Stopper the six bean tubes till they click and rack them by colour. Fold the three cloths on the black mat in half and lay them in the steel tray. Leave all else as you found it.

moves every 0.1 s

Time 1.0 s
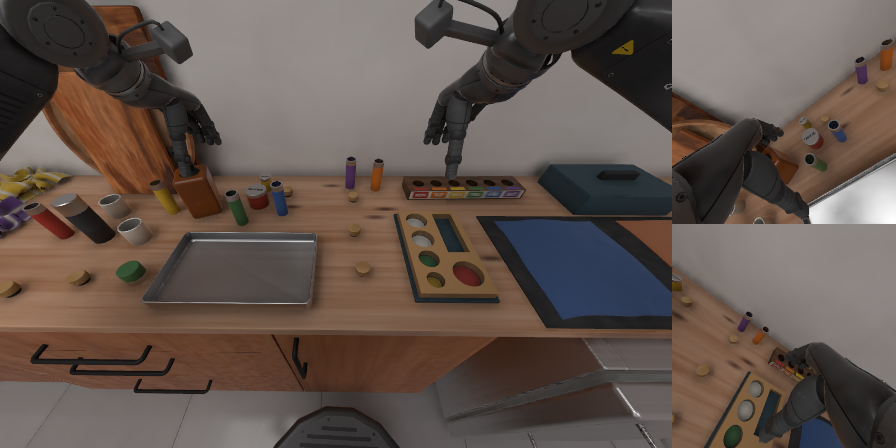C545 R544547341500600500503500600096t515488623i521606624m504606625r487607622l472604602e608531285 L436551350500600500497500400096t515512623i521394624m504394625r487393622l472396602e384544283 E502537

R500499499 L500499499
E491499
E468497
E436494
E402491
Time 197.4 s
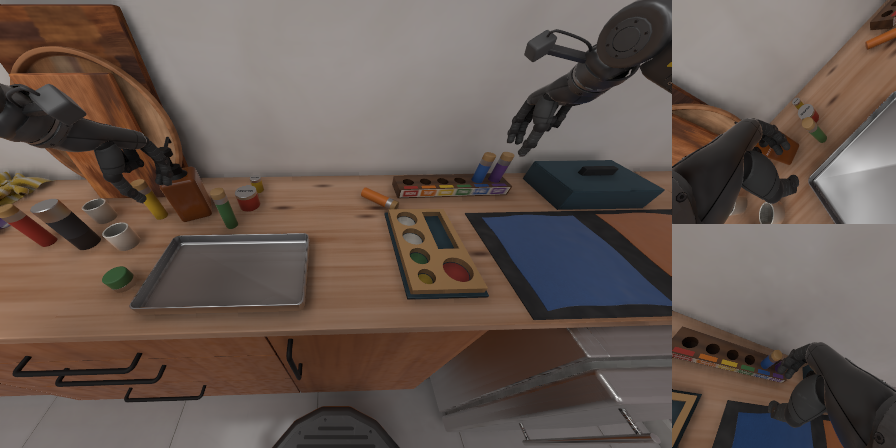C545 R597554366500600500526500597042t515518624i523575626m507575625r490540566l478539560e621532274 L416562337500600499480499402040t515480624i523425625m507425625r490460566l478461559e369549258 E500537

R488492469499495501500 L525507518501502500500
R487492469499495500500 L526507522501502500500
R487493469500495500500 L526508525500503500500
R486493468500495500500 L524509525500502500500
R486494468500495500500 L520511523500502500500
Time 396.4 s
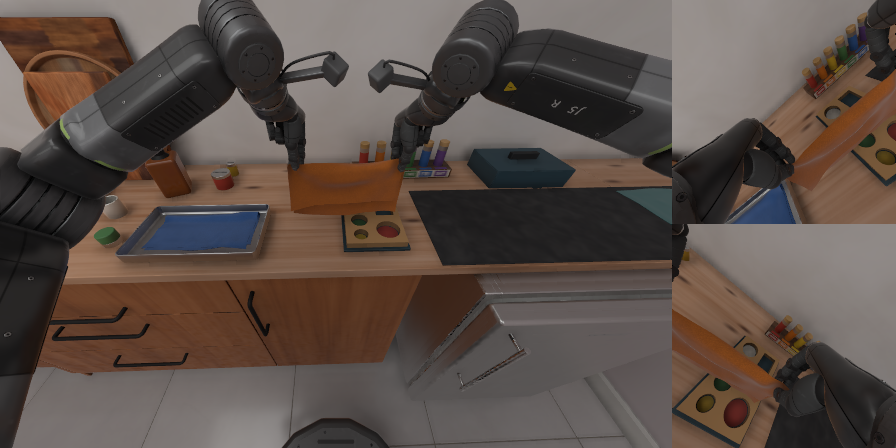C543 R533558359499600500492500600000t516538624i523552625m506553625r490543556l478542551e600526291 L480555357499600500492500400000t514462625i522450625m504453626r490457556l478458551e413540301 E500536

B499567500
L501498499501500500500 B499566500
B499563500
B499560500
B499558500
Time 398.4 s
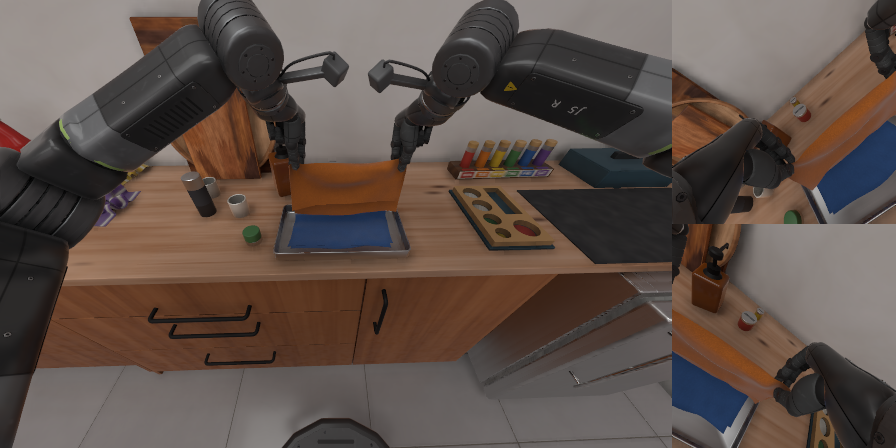C543 R534558359500600500492500600000t516538624i523552625m506553625r490543556l478542551e600526291 L480555357500600500492500400000t514462625i522450625m504453626r490457556l478458551e413540301 E500536

hold
hold
hold
hold
hold
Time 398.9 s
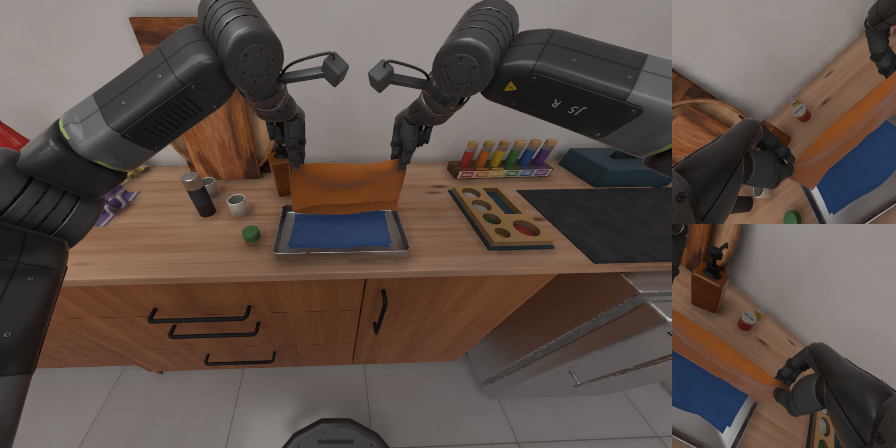C543 R533558359500600500492500600000t516538624i523552625m506553625r490543556l478542551e600526291 L480555357499600500492500400000t514462625i522450625m504453626r490457556l478458551e413540301 E500536

hold
hold
hold
hold
hold
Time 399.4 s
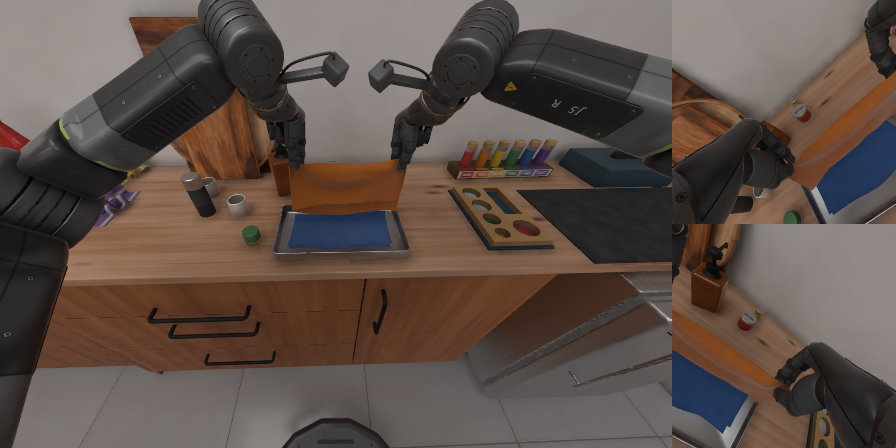C543 R533558359500600500492500600000t516538624i523552625m506553625r490543556l478542551e600526291 L480555357499600500492500400000t514462625i522450625m504453626r490457556l478458551e413540301 E500536

hold
hold
hold
hold
R499499497 L499499497
R498499494 L498499494
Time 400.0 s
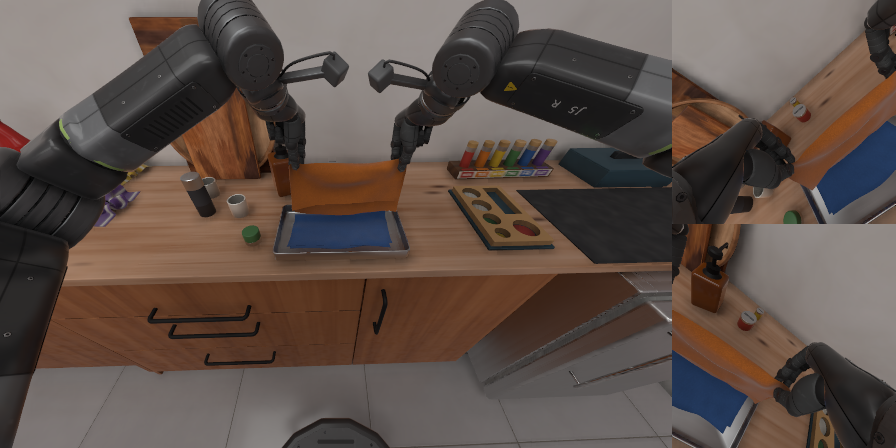C543 R533558359500600500492500600000t516538624i523552625m506553625r490543556l478542551e600526291 L480555357499600500492500400000t514462625i522450625m504453626r490457556l478458551e413540301 E500536

R498499490 L497499490
R497499487 L497500487
R497500486 L497500486
R497500486 L497501486
R497501485 L497501486
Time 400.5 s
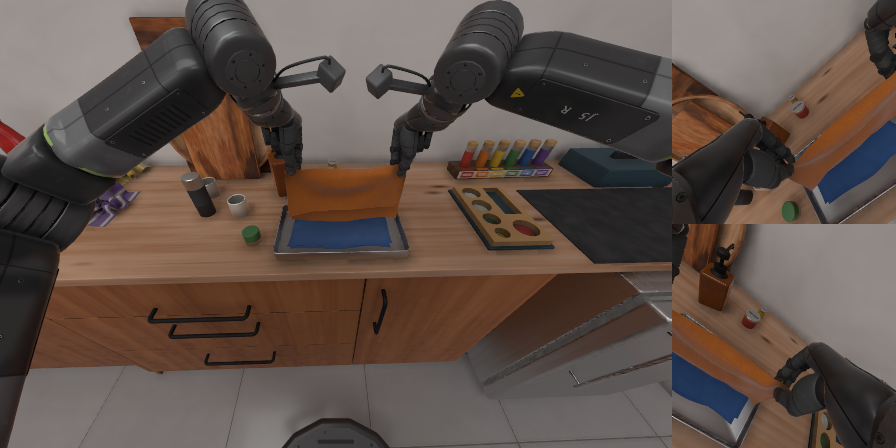C543 R532558354500600500492500600000t516538624i523552625m506553625r490543556l478542551e602526289 L478556352500600501492501400000t514462625i522450625m504453626r490457556l478458551e410541300 E500536

R497501485 L497502486
R497502485 L497502485
R498502485 L497502485
R498502485 L498503485499500500500
R498503485 L498504485
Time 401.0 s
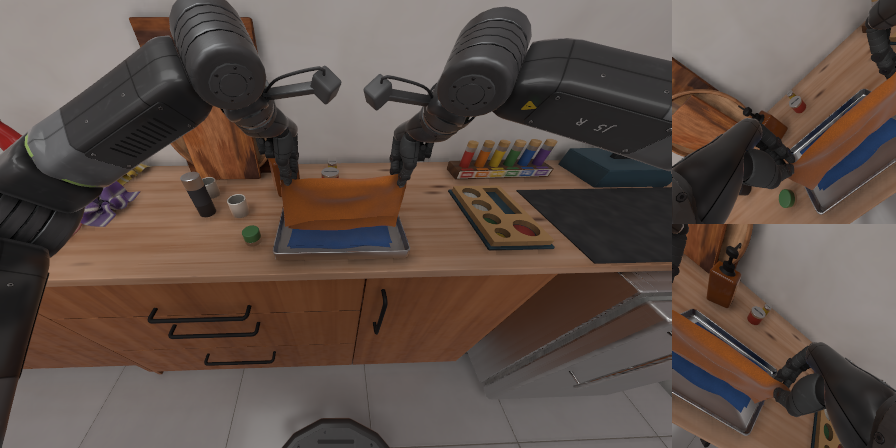C543 R531560347500600500492500600000t516538624i523552625m506553625r490543556l478542551e604526288 L477557345499600500492500400000t514462625i522450625m504453626r490457556l478458551e407542298 E500536

R498504485 L499504485
R499505487 L499505487
R499506490 L499505491
R500506494 L499506494
R500506497 L500505497
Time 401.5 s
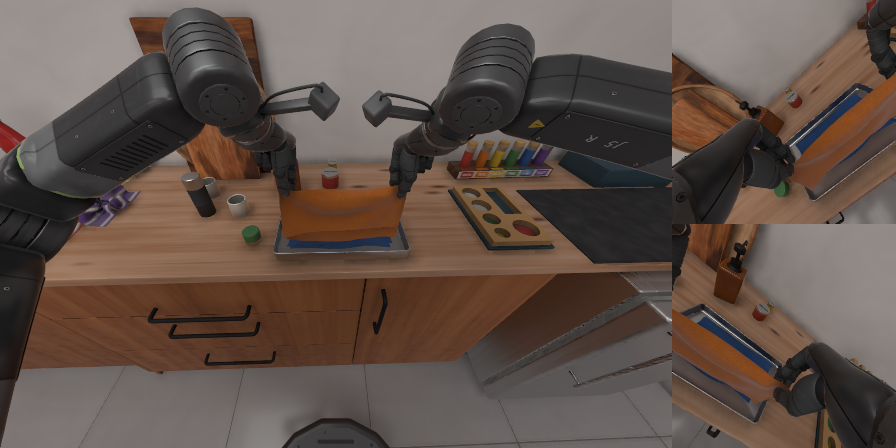C543 R531563342500600500492500600000t516538624i523552625m506553625r490543556l478542551e606527287 L477560340500600500492500400000t514462625i522450625m504453626r490457556l478458551e405544298 E500536

R500504498 L500504498
L500502498
hold
hold
hold
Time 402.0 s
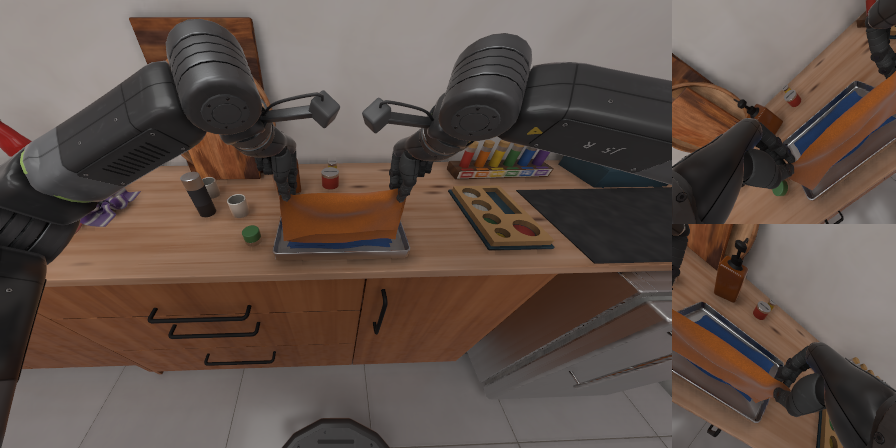C543 R531564342500600500492500600000t516538624i523552625m506553625r490543556l478542551e606527287 L477562340500600500493500400000t514462625i522450625m504453626r490457556l478458551e405545297 E500536

hold
hold
hold
R500501499 L500500499
R500502499 L500502499
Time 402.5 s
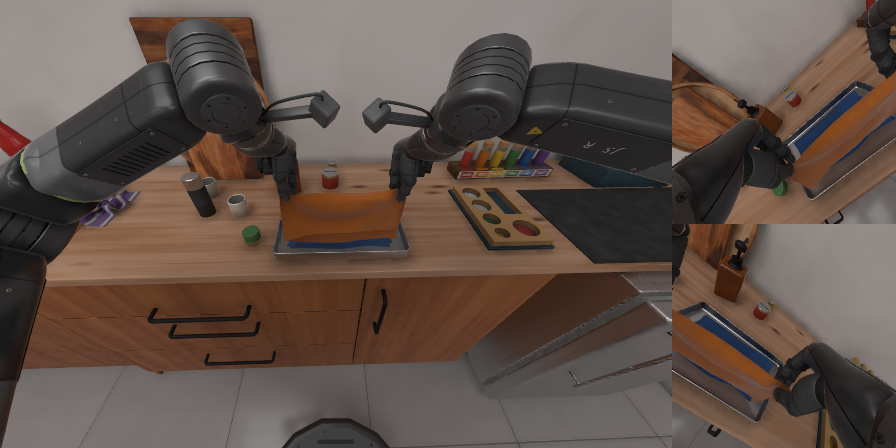C543 R531564342500600500492500600000t516538624i523552625m506553625r490543556l478542551e606527287 L477562340500600500493500400000t514462625i522450625m504453626r490457556l478458551e405545298 E500536

R500505500 L500505500
R500506500 L499506500
R499508501 L499507501
R499507502 L500508502
R500507502 L500508502
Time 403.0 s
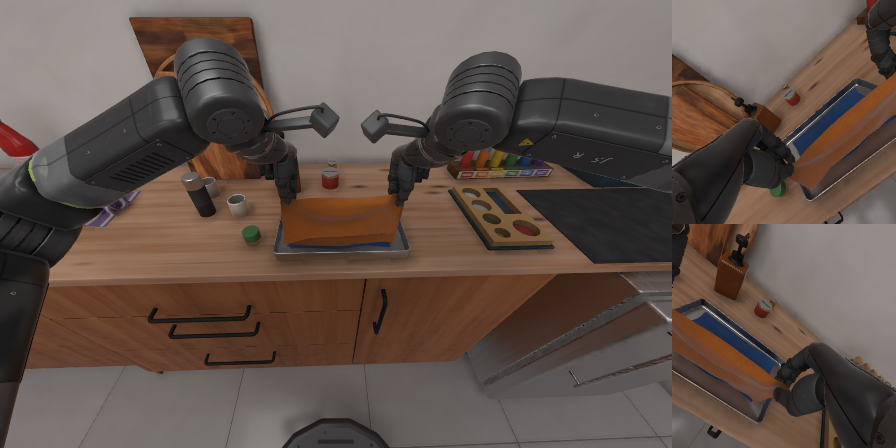C543 R531568343500600500492500600000t516538624i523552625m506553625r490543556l478542551e606529288 L477565340500600500493500400000t514462625i522450625m504453626r490457556l478458551e404547297 E500536

R500507502 L500508502
R500508502 L500508502
R500508502 L500508502e497503499
R500508502 L499508502
R500508502 L499507502
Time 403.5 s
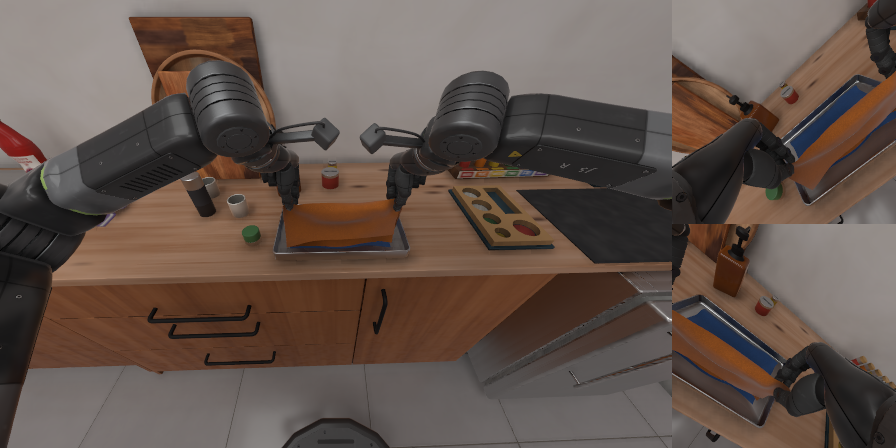C543 R531572344500600500492500600000t516538624i523552625m506553625r490543556l478542551e606531288 L477570342500600500492500400000t514462625i522450625m504453626r490457556l478458551e403548297 E500536

R499508502 L500508502
R500508501e499501501 L500508501
R500508501 L500508501
R500507501 L499507501
R500507501 L500507501
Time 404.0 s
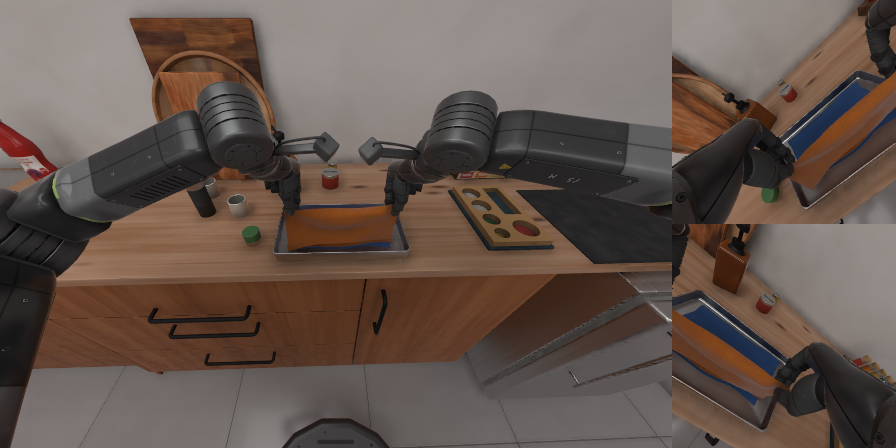C543 R531576345500600500492500600000t516538624i523552625m506553625r490543556l478542551e606532289 L477574343500600500493500400000t514462625i522450625m504453626r490457556l478458551e403551297 E500536

R500505501 L500506501
R500504500 L500504500
hold
L500500499
R500499499
hold
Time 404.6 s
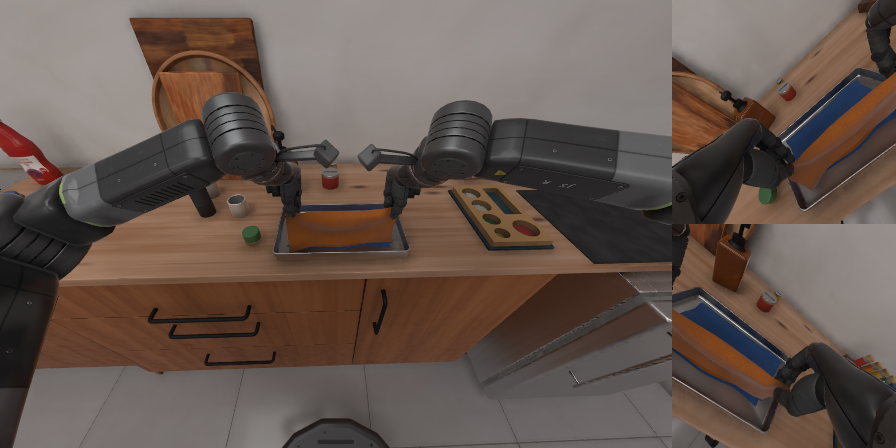C543 R531579346500600500492500600000t516538624i523552625m506553625r490543556l478542551e606533289 L477576344500600500493500400000t514462625i522450625m504453626r490457556l478458551e403552297 E500536

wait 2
R499500500 L499500500
R499501501 L499501501
R500503502 L499503503
R500503503 L500504504
R500504504 L500506506
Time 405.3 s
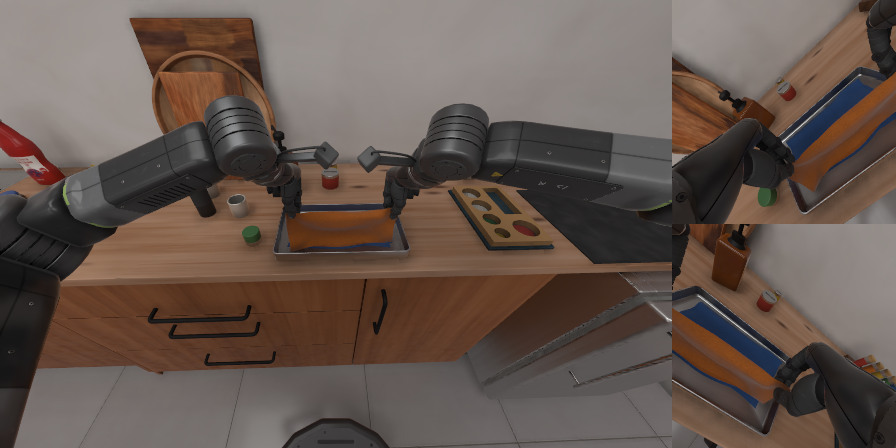C543 R531580347500600500492500600000t516538624i523552625m506553625r490543556l478542551e606534290 L477578345500600500492500400000t514462625i522450625m504453626r490457556l478458551e403553297 E500536

R499505505 L500507507
R500506506 L500507507
R500506506 L500506507
R500505506 L500506507
R500505505 L500506507
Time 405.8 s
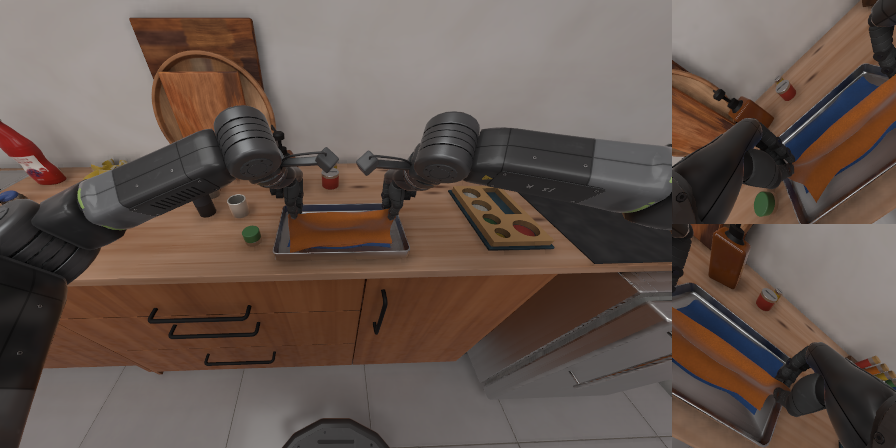C543 R531583350500600500492500600000t516538624i523552625m506553625r490543556l478542551e605536291 L477581349499600499493499400000t514462625i522450625m504453626r490457556l478458551e404555298 E500536

R500505505 L500507507
R500505506 L500507507501500499500
R500505506 L499507507
R499505506 L499506508
R499506505 L500506508
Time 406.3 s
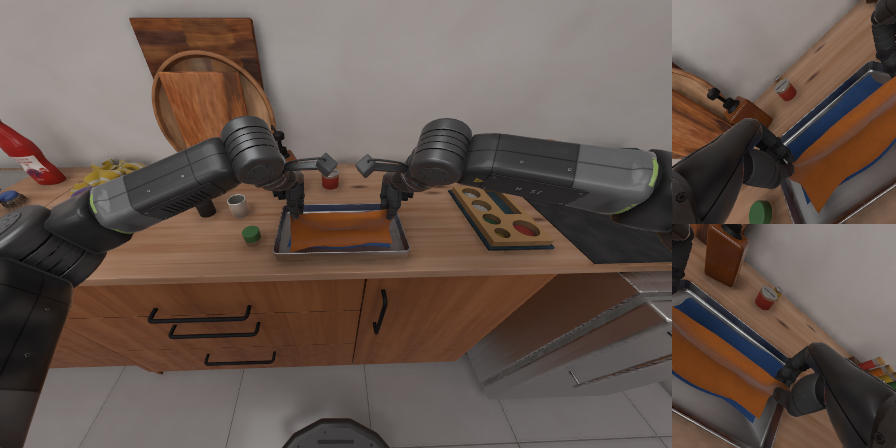C543 R531586353500600500492500600000t516538624i523552625m506553625r490543556l478542551e604537292 L477585353500600500493500400000t514462625i522450625m504453626r490457556l478458551e404557298 E500536

R500506506 L500506507
R500505506 L500506507
R500505506 L500506508
R500505506 L500506508
R500505506 L500506508
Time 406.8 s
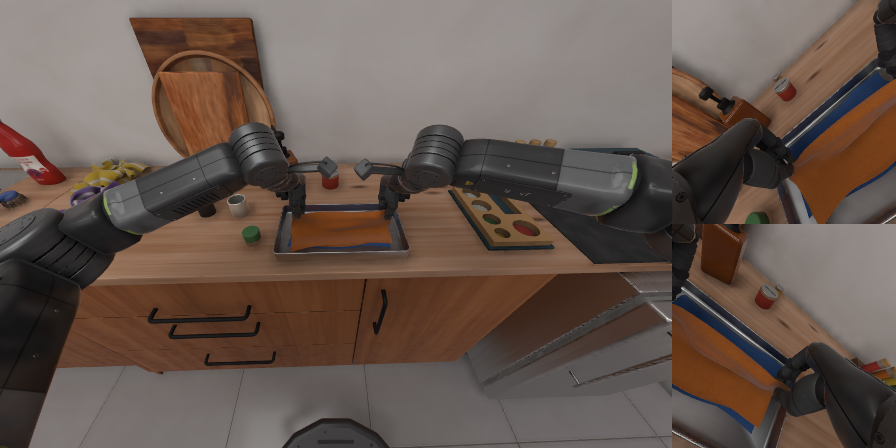C543 R531589357500600500492500600000t516538624i523552625m506553625r490543556l478542551e603539293 L477589357500600500493500400000t514462625i522450625m504453626r490457556l478458551e405559298 E500536

R500504505 L500505507
R500504504 L500504506
R500503504 L499503505
R499502503 L499503504
R499501502 L500502503
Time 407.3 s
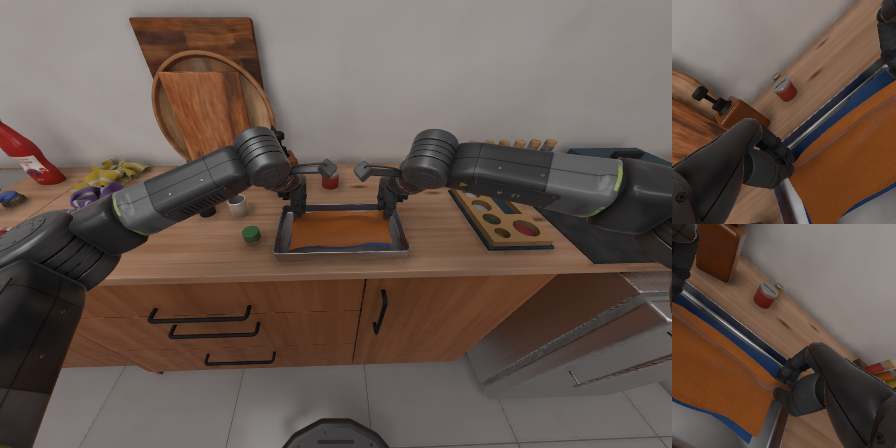C543 R531592359500600500492500600000t516538624i523552625m506553625r490543556l478542551e602540294 L477591361500600500493500400000t514462625i522450625m504453626r490457556l478458551e406560299 E500536

R500501501 L500501502
hold
hold
hold
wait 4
R499500500502500500500 L500500500501500500500
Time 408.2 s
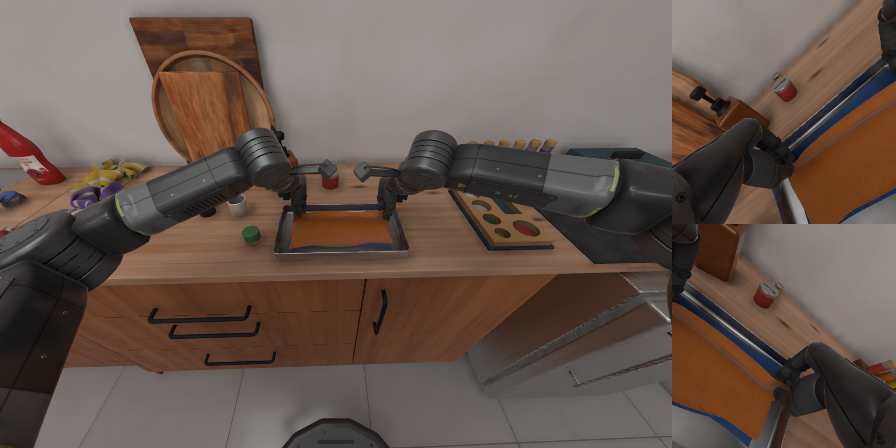C543 R531592360500600500492500600000t516538624i523552625m506553625r490543556l478542551e602541295 L477592361500600500493500400000t514462625i522450625m504453626r490457556l478458551e406561299 E500536

R499502501503500500500 L500501501503500500500
R500503502505500500500 L500503502505500500500
R500503503506500500500 L500503502506500500500e496501498
R500503503507500500500 L500503502506500499500
R500503503506500500500 L500502503506500499500
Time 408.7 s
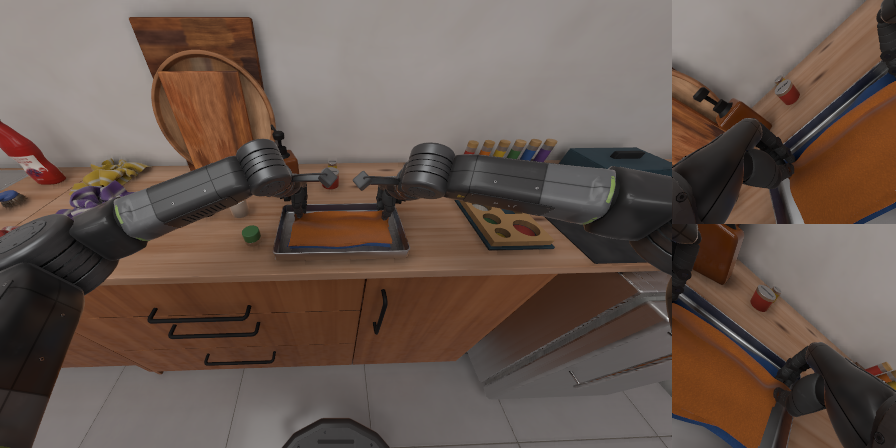C543 R531594362500600509492491599000t516538623i523552625m506553625r490543556l478542551e602542294 L477593363501600509493509401000t514462625i522450625m504453626r490457556l478458551e405561298 E500536

R500503502506500501500 L500502503506500499500
R500502502506500501500 L500502502507500500500
R500502501505500500500 L499502501506500500500
R500501501504500500500 L500501501504500500500
hold
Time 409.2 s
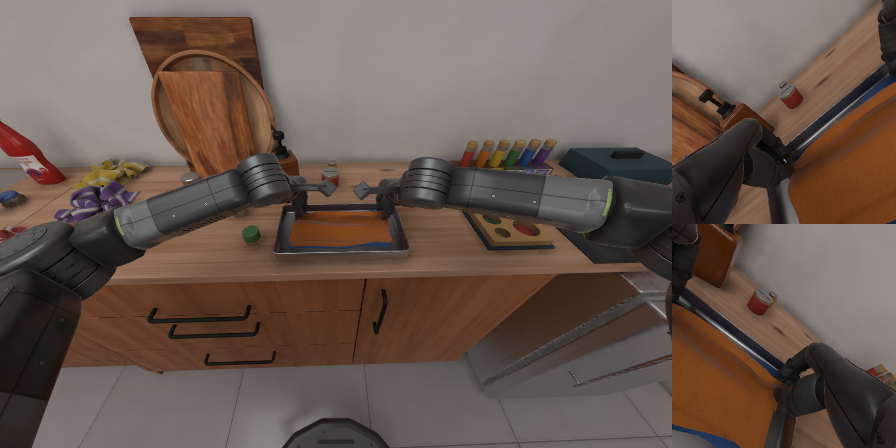C543 R531595363499599517492483598000t516538623i523552625m506553625r490543556l478542551e603544294 L477595365501599517493517402000t514462625i522450625m504453626r490457556l478458551e404564297 E500536

hold
hold
R500498499502500500500t502519493 L500499499502500500500
R500498499504500500500t501511496i499495498m499497497r500499502l501500501 L499498499503500499500t502485494i500504498m501503496r500500502l500501501
R500498499504500500500t500497500i500508500m500509500r500499504l501498506 L499498499504500499500t501502498i502489501m502488499r500501504l501503503
R499498499504500500500t499486501i500517500m500517500r500496507 L499497499504500499500t500514500i501479502m502478500r500501506l501502507
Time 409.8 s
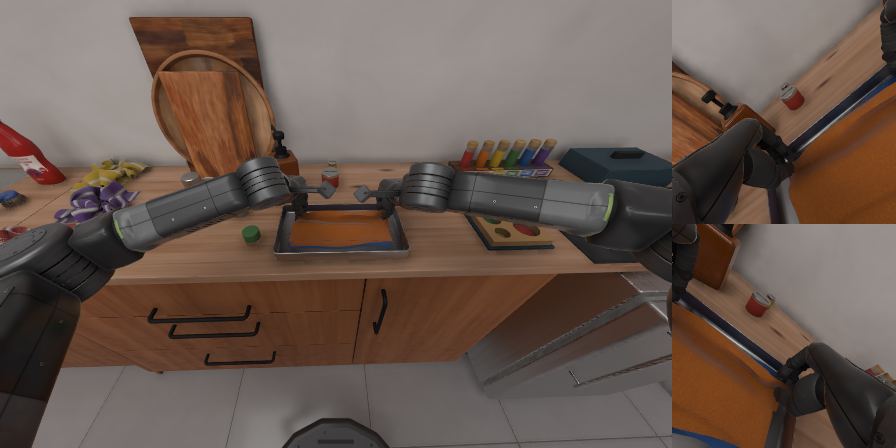C543 R531595364499598521492479598001t516538623i523554625m506555624r490542558l478541553e604545293 L477594365502598520493520402000t516461624i524447626m506449625r490458558l478460553e403564297 E500536

R499497500504500501500t499483501i500518500m500517501r500498507l501498506 L500498499504500500500t499518500i500480499m501479500r500501504
R500497500504500501500t500488501i500511500m500510501l500499504 L500498500504500500500t500514501i499489499l500500504
R500497501504500501500m500503500r500500502l500500502 L500498500504500500500t500505500i500497499m500496500r500500502
R500498501505500500500t500499500r500500502l500500501 L500498500504500500500l500500502
R500497501505500500500e500500500 L500497500504500500500r500500502
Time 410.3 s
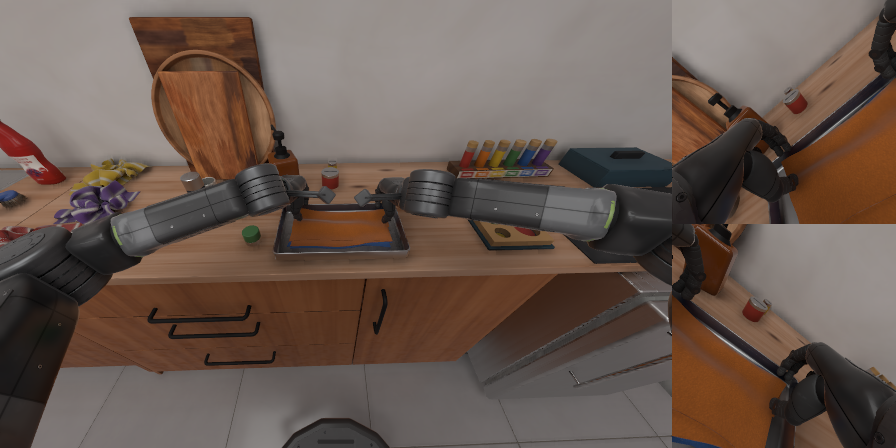C543 R530594365498596527492473596034t515522624i523571625m506571625r490540565l478539559e605546293 L477594366502596527493527404034t515478624i524429626m507428625r490459564l478461559e402565296 E500536

R500497501504500500500e500499500 L500497501504500499500
R500496503504500500500 L500497502505500499500r500501501
R500497504505500500500 L499497503505500500500r500501501
R500497505505500500500 L500497503505500500500
R501497506505500500500 L500496504504500500500r500500501
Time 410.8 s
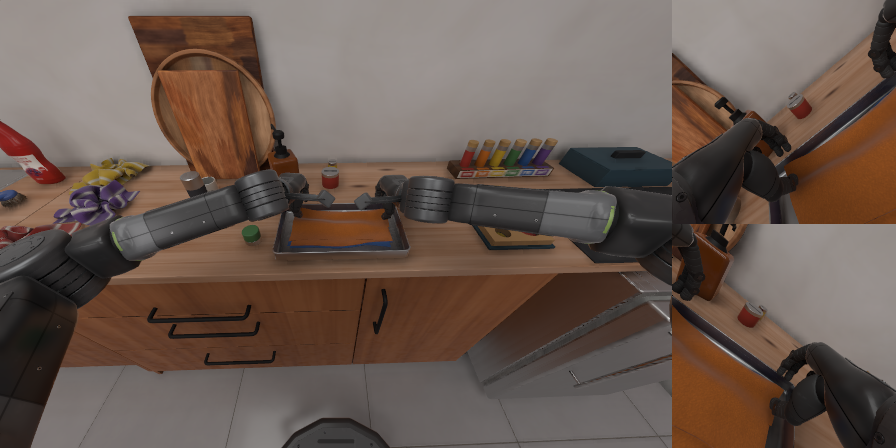C543 R530593367497594535492465593034t515522624i523571625m506571625r490540566l478539559e605546293 L477592367502594534493534406034t515477624i524429626m507429625r490460566l478461560e401566295 E500536

R500496508 L500496506504500500500
R500496509 L500496507
R499495510 L500497509
R500495510 L500496510
R500496507 L500497507
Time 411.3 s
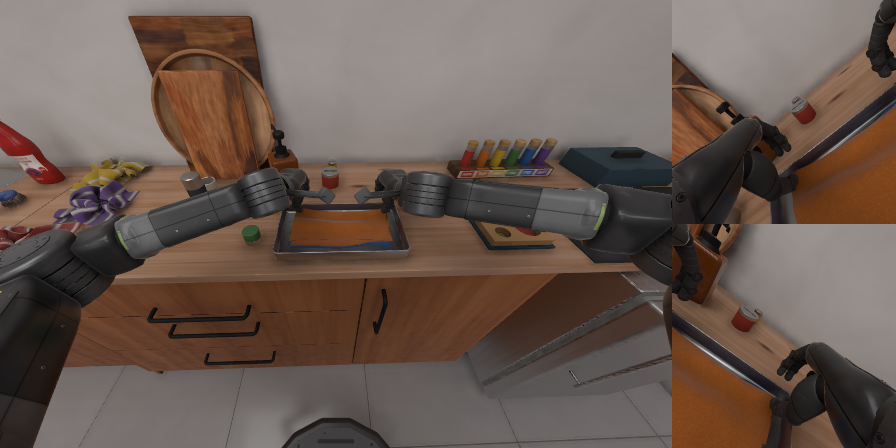C543 R531591372497593537492463593034t515522624i523571625m506571625r490540566l478539559e604546294 L477591372502593537493537407034t515477624i524429626m507429625r490460566l478461560e403566296 E500536

R500498503
hold
hold
hold
R500496499t500497500i500503500m500503500 L499495499499500500500t500503500i500497500m500497500e500494500
R500492498498500500500t500491500i500508500m500509500 L499491498497500500500t500509500i500491500m500492500e501491501
